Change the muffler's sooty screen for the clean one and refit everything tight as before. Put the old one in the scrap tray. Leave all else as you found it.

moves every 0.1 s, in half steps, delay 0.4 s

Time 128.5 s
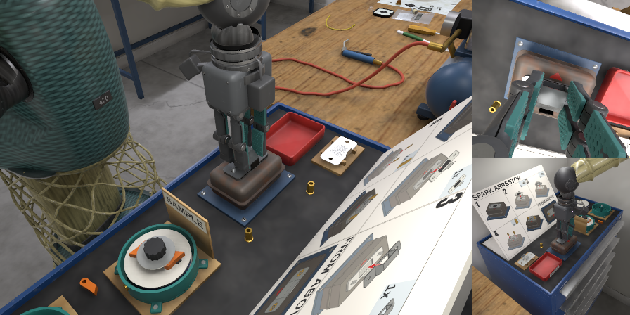C542 R495590357500600500565500576029e382494338

R501470503
hold
R502500501
hold
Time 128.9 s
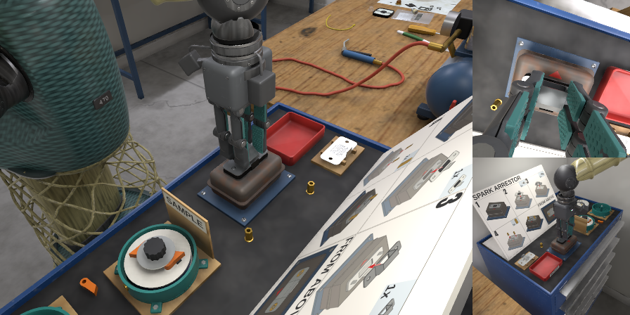C542 R495587357500600500565500576029e382494338

R501498498
R511498491
R526500479
R542502463
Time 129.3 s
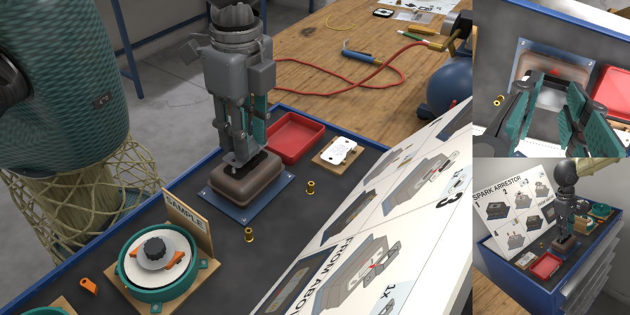C542 R495585357500600500565500576029e381493338

R553506454e542524488
R556526451e550532483
R552546456e551534486
R535558471e540530488
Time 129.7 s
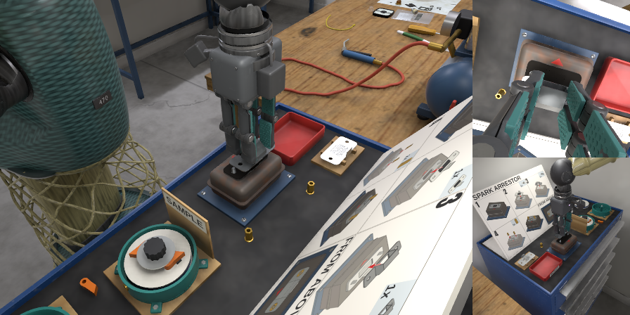C542 R500585353500600500565500576029e385495338

R516558487e526522491
R504554498e516514491
R499548502e512512494
R499536502e508510496
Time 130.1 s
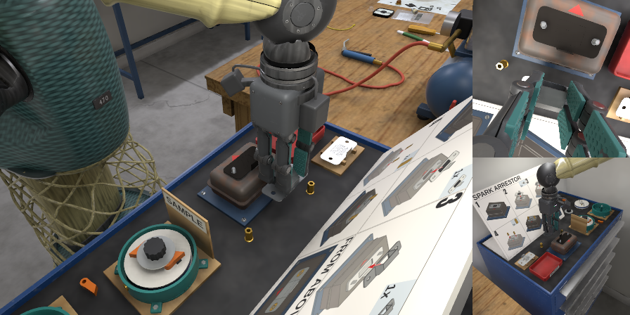C542 R510592344500600501565500576029e393500335

R500522500
R500510500
hold
hold
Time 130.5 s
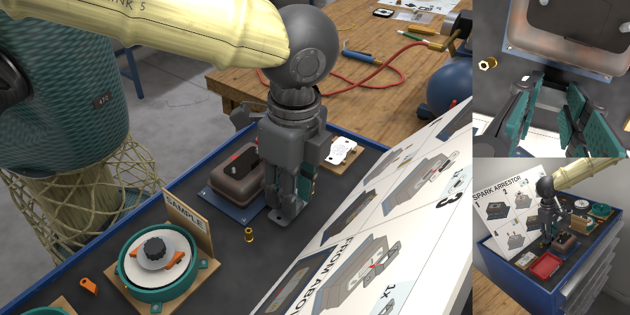C542 R511603343500600500565500576029e398504333

R500502500500500500511
hold
hold
hold
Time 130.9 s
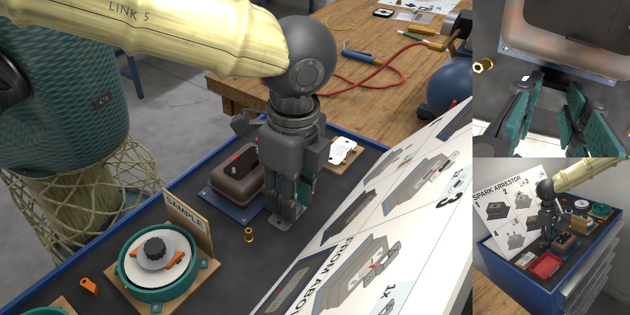C542 R511605343500600500565500576029e399505333

R499488502
R499468502
R498444503500506500473
R495426507500518500500e480474518
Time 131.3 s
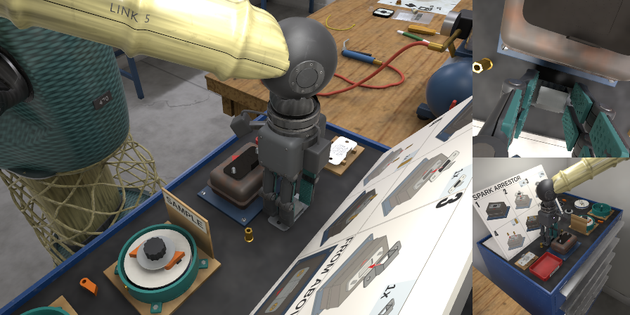C542 R511605343500600500565500576040e399505333

R489432512500542500500e480464530
R481448516502572501500e480450550
R475470522502590501500e486446563
R476486525500596500500e490448568
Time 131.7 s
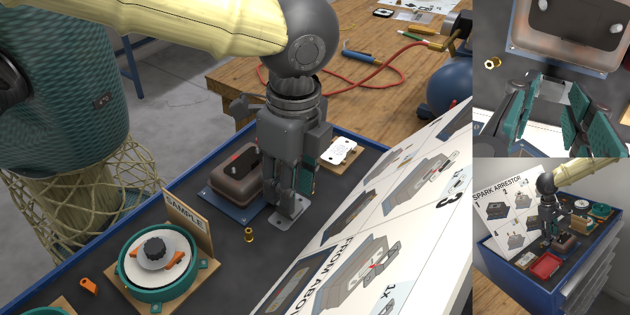C542 R511597344501600500568500573026e397503335

R476498525500596500500e493452573
R475500522502596501500e497454578
R476498520502590501500e498458577
R479498520500580500500e500464570
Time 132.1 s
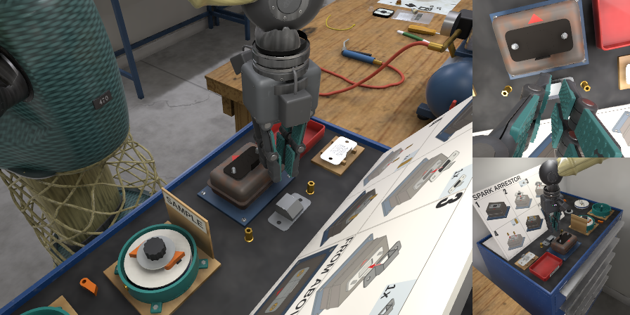C542 R506587348501600500598499518013e392490348

R484502516500562500500e502474557
R489504509499542502500e504484539
R494504505499524502500e503492524
R496502502500510500500e502498511
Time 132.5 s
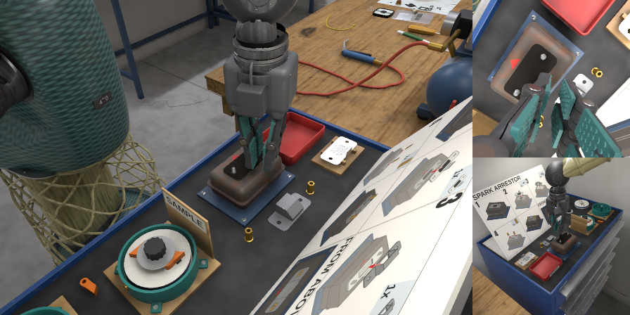C542 R501587352501600500591500459013e391483361

hold
hold
hold
R502514501
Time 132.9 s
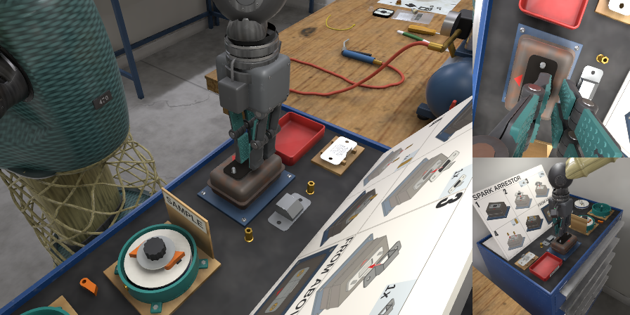C542 R499588354500600499576500435013e391479370

R500524500
R500524500
R500514500
hold
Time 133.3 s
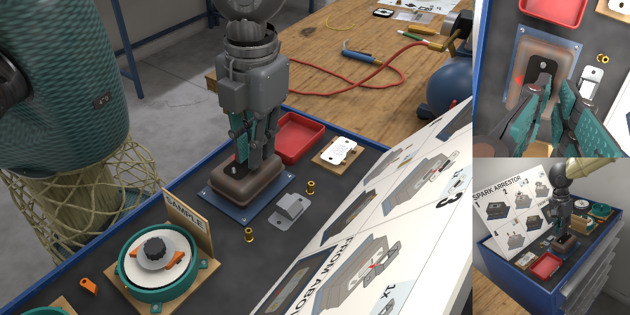C542 R499588354500600500576499435013e391479370

R500500500
R500500500500500500487
hold
hold
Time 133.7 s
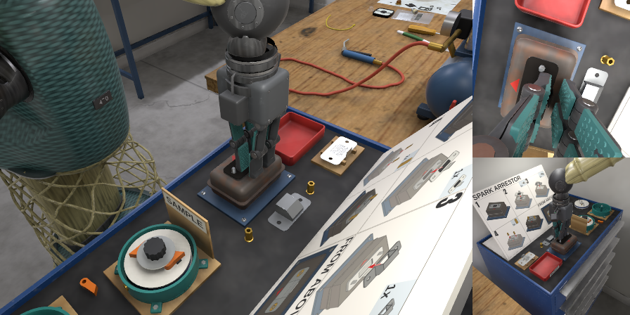C542 R499592354500600500576500435013e393480370

hold
R500496500
R499478502
R503462507
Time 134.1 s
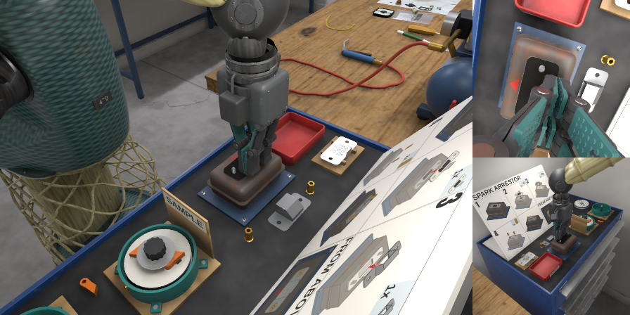C542 R499593354500600500576500435001e393480370

R518468530e505496513
R536486554e527500524
R549498570e540502537
R551502578e545506541
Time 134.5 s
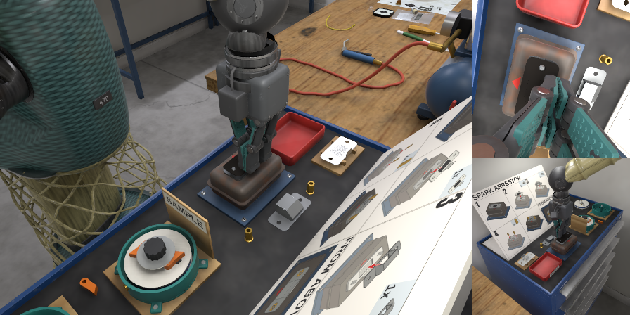C542 R499590354500600500576500435000e392479370

R547514576e547508537
R546528568501502498500e548512533
R538538558e545514526
R529538546e540514520
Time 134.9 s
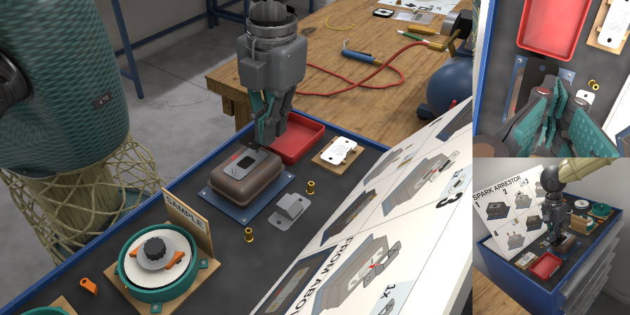C542 R507587366500600499576500435000e397479376

R521530534
R512520521
R506510509
hold
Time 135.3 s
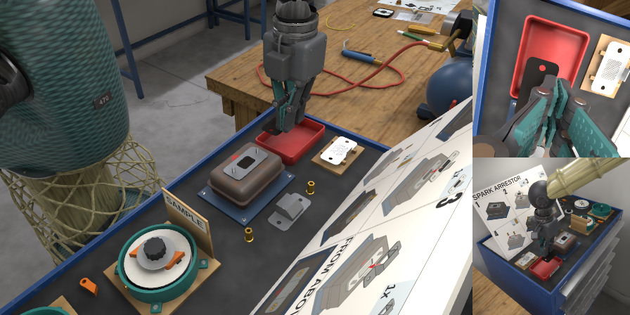C542 R517594381500600499575500434000e409482385

hold
hold
R499514497
R499528494
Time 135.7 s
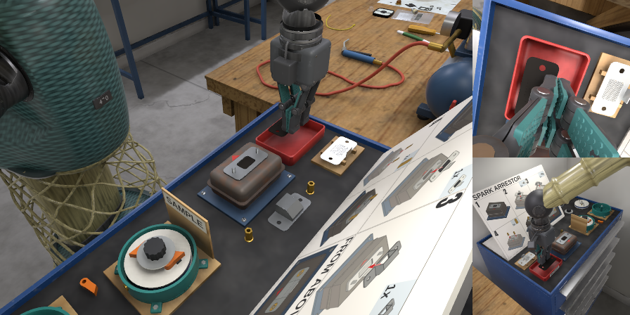C542 R518597384500600500575500434000e412483386

R499538497
R500536500
R499526502
R500514500
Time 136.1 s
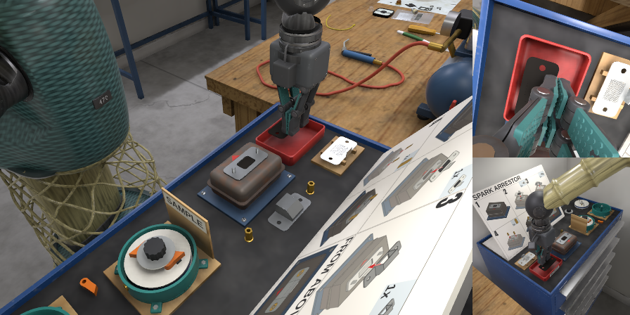C542 R518599383500600500575500434000e412483386

R500506500
hold
hold
R500502500500500500510
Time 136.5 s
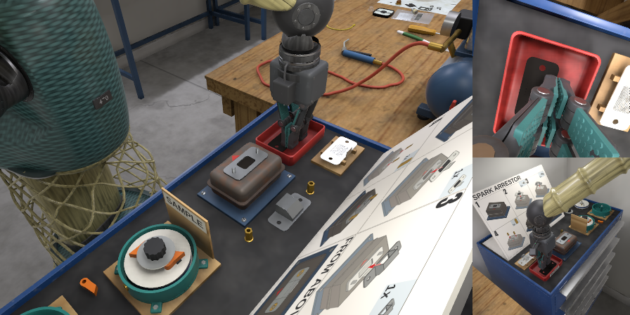C542 R518606383500600500575500434000e415485386

R500502500500500500505
hold
hold
R499488502e493498493
R499466502
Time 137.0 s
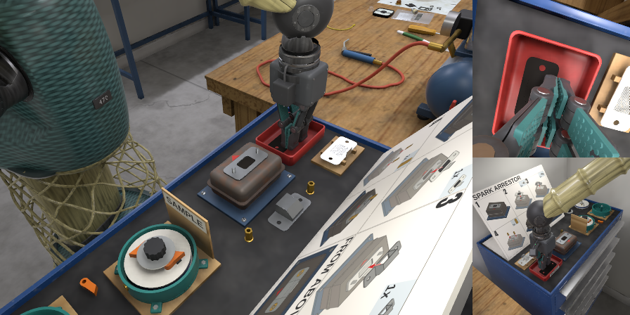C542 R518606383500600500575500434012e416485386

R512456494500500500503
R534464482
R556480471
R569490463e544536479
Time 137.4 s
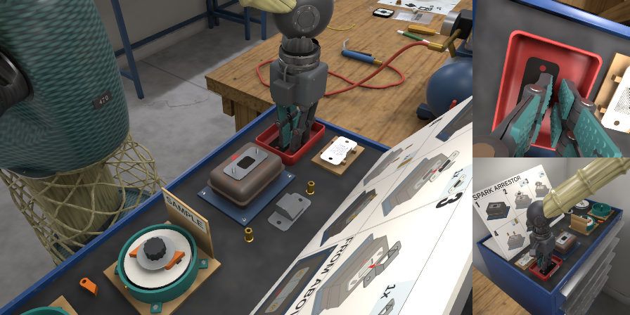C542 R518605383500600500575500434011e415485385

R567492463
R559494468
R547496477
R533496484
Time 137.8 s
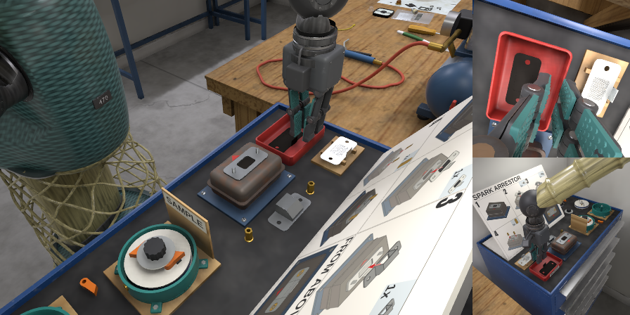C542 R525598379500600500575500434014e417486385

R520498489
hold
hold
hold
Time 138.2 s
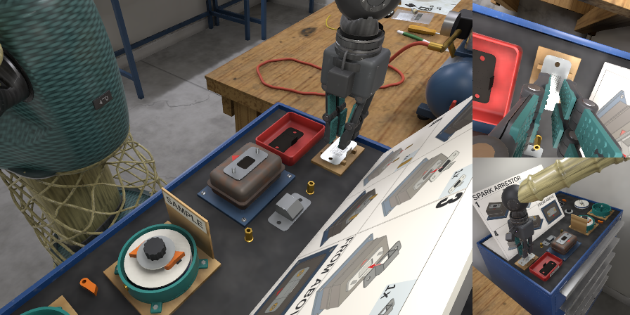C542 R538597372500600500575500434014e426494381

hold
R500510500
R501522498
R501528498
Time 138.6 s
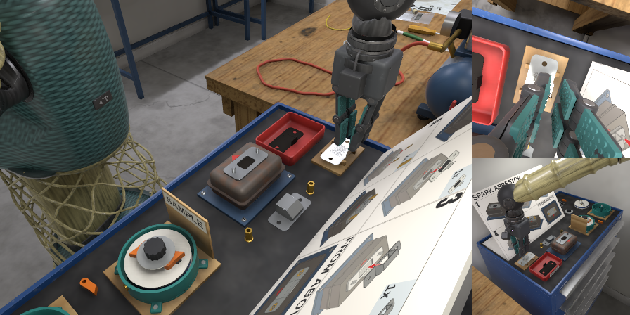C542 R540596371500600500575500434014e428496381

R500526500e507508490
R500518500
R500510500
R500504500
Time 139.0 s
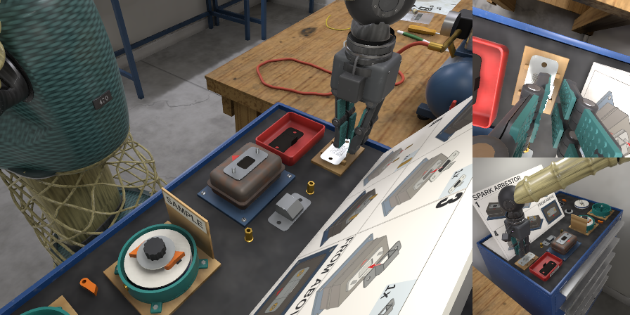C542 R541599371500600500575500434014e429496381

hold
R500500500
hold
R499500502500500500486
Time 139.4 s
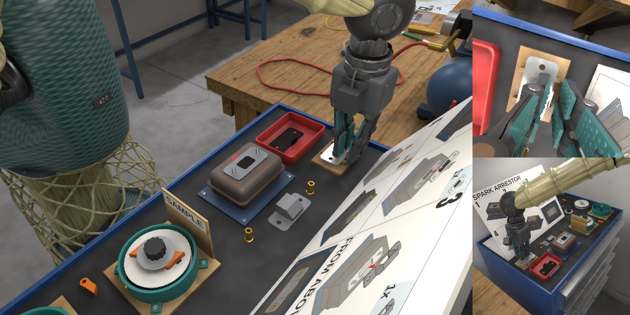C542 R541603371500600500575500434014e430498380

hold
hold
hold
R500496500
R500478500
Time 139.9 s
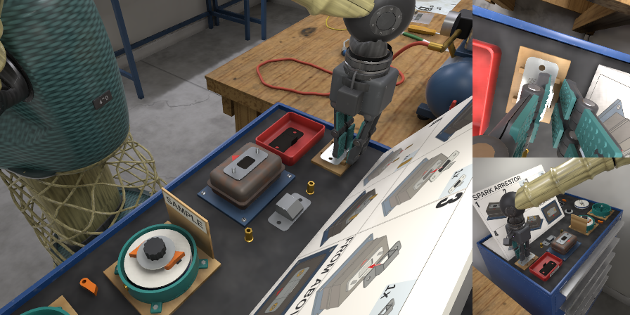C542 R541603371500600500575500434012e430498380

R494458498
R469452488
R443454478
R424454470e428458477
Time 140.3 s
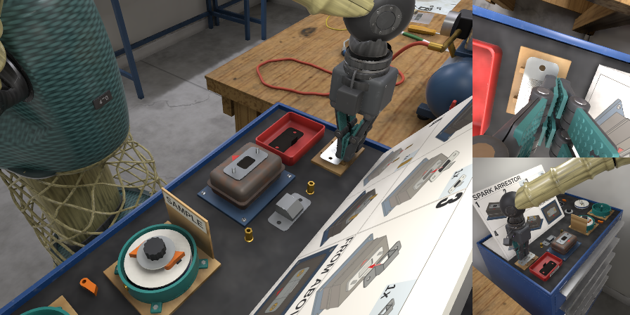C542 R541602371500600500575500434000e430497380

R419454469
R416466467
R412480466
R410492465e425470475
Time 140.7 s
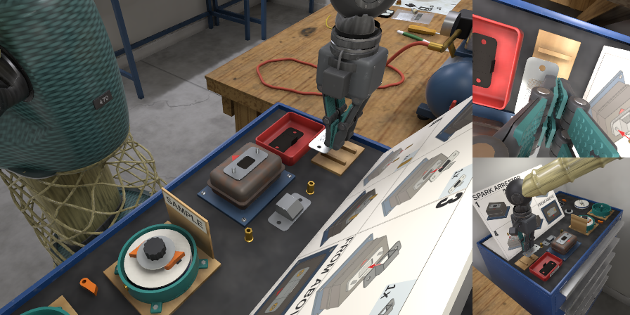C542 R532593367501600500575499434000e422492379

R413498464e428476475
R430504471
R450506480
R472506491499498502500
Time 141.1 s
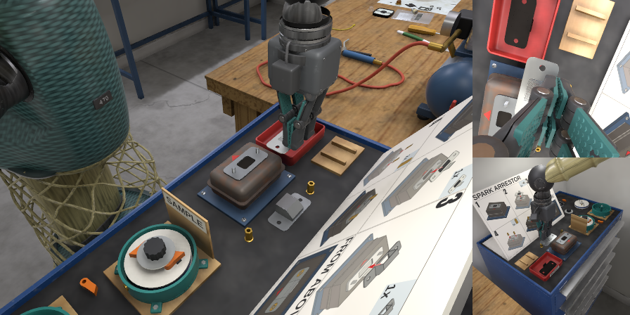C542 R514586360501600500575499434000e405483375

R488508497
R497506498
R498502499
hold
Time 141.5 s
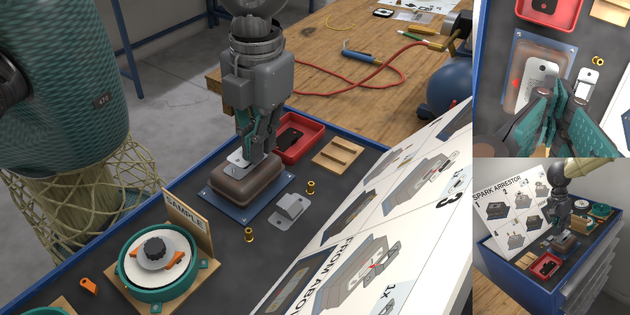C542 R500587354501600500576499434000e392479371

hold
R501504503
R501510503
R501510503
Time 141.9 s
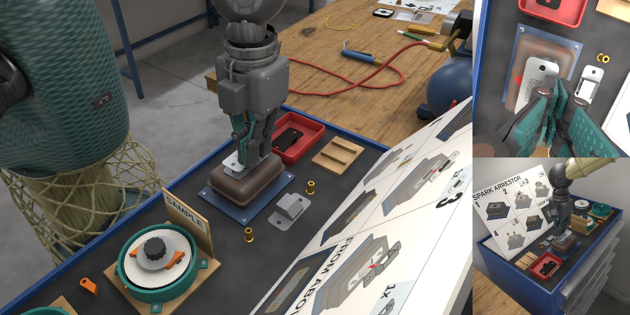C542 R499588354500600500576500435000e391479371

R500508500
R500506500
R500506500
hold
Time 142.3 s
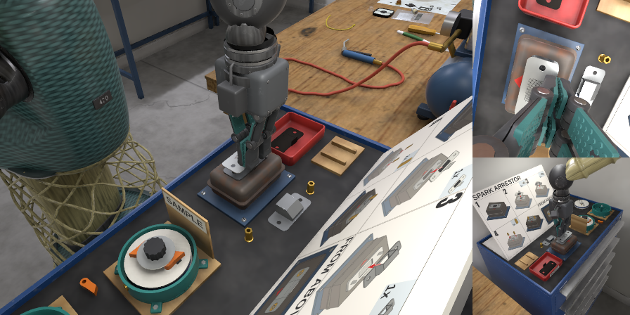C542 R499590354500600500576500435000e392479371

hold
R499500502
hold
hold
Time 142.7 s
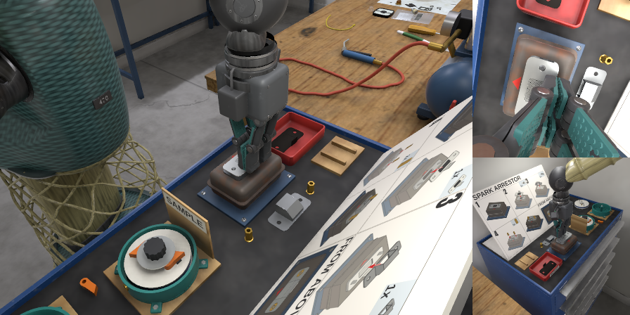C542 R499591354500600500576500435000e392479371

R503506499
R503512499
hold
R500502500
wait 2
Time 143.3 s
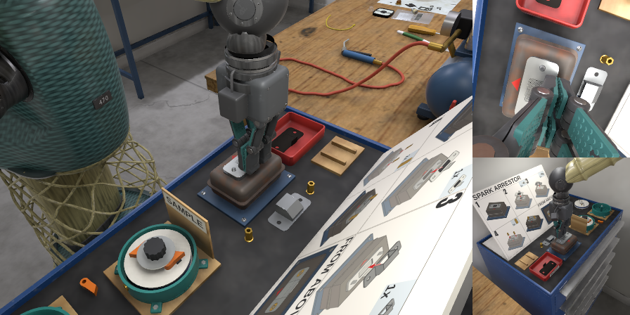C542 R499592354500600500576500435000e393479371

R500502500500500500510
R500502500500500500505
hold
hold
R500486500e493500493
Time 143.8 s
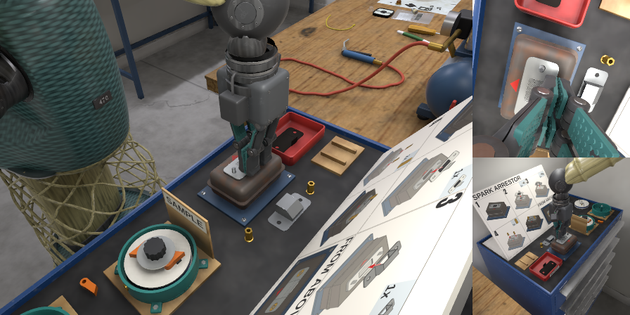C542 R499592354500600500576500435000e393479371

R500466500
R505464496500482500531
R513482492500448500500
R521498483500422500500e498534426
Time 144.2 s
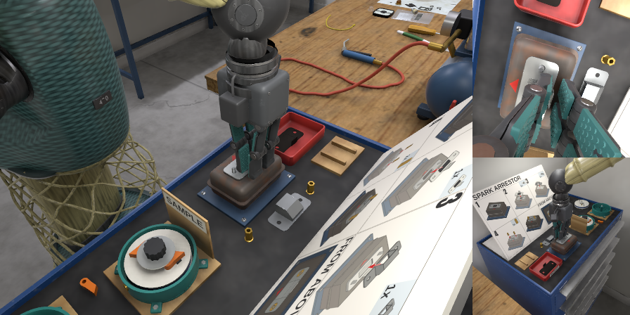C542 R499593354500600500576500435011e394479370

R525502478500412500500e501542413
R525500478500408500500e503546417
R525500481500408500500e506546424
R525506481500408500500e509550431
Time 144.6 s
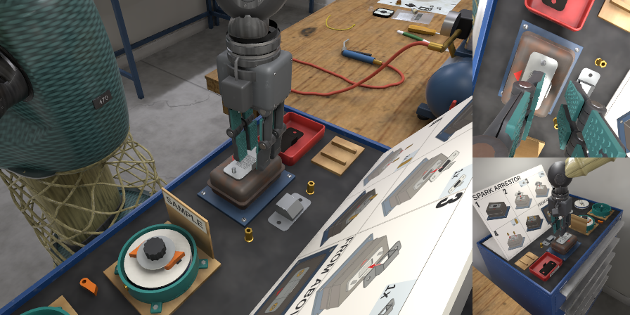C542 R500587353500600499586499449039e391480366

R524514480500406500500e511552435
R521526480500418500500e514550444
R516538487498438499500e516542455
R512542494498460499500
